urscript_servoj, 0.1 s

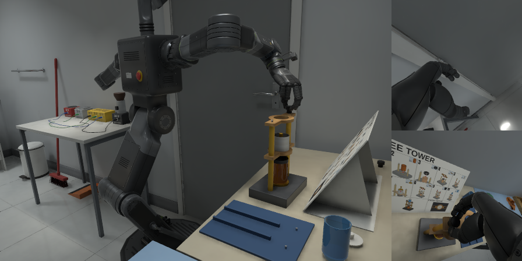R joints 65 111 -73 123 62 -99 122, 201 -590 309, 0 0 -100, -30 -95 0, 24, tips 15 27 124, 24 65 125, 6 66 125, -11 43 56, -22 42 51. L joints -20 63 44 132 66 -89 26, 324 426 345, 0 0 -100, -100 -10 0, 70, tips 15 -4 124, 24 -89 126, 6 -90 126, -10 -40 66, -22 -39 59. Torso joints 380. Base. Camera -683 -1126 503, 61 75 -27, 76 -64 -5
servoj([1.1373, 1.9301, -1.2802, 2.1548, 1.0771, -1.7323, 2.1210]) # right
rq_move(191) # right
set_thumb([0.015, 0.027, 0.124]) # right
set_index([0.024, 0.065, 0.125]) # right
set_middle([0.006, 0.066, 0.125]) # right
set_ring([-0.011, 0.043, 0.056]) # right
set_little([-0.022, 0.042, 0.051]) # right
servoj([-0.3479, 1.1026, 0.7702, 2.2970, 1.1484, -1.5574, 0.4480]) # left
rq_move(68) # left
set_thumb([0.015, -0.004, 0.124]) # left
set_index([0.024, -0.089, 0.126]) # left
set_middle([0.006, -0.090, 0.126]) # left
set_ring([-0.010, -0.040, 0.066]) # left
set_little([-0.022, -0.039, 0.059]) # left
set_torso([0.380])
set_base([0.000, 0.000, 0.0000])

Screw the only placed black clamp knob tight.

servoj([1.1330, 2.1053, -1.3398, 2.2490, 0.9841, -1.3642, 1.7289]) # right
rq_move(169) # right
set_thumb([0.015, 0.022, 0.124]) # right
set_index([0.024, 0.071, 0.125]) # right
set_middle([0.006, 0.071, 0.125]) # right
set_ring([-0.011, 0.042, 0.057]) # right
set_little([-0.022, 0.042, 0.052]) # right
servoj([-0.3482, 1.1013, 0.7724, 2.2981, 1.1488, -1.5587, 0.4473]) # left
set_ring([-0.010, -0.040, 0.065]) # left
set_little([-0.021, -0.039, 0.059]) # left
